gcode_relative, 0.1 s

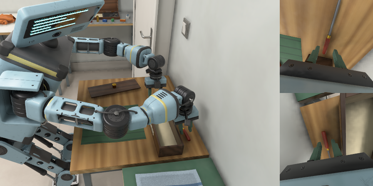R 717 -248 43, 19 -1 -98, -98 -6 -19, 32. L 625 19 39, -1 -17 -99, 100 5 -1, 44. Base. Camera 367 -944 787, 14 80 -59, 99 -15 3

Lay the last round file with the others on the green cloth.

T1 G91 G1 X2.3 Y0.5 Z-6.0 A0.0 B-0.1 C0.3 S30.0
T2 G91 G1 X-0.5 Y-0.8 Z-5.9 A0.0 B0.0 C-0.2 S31.8
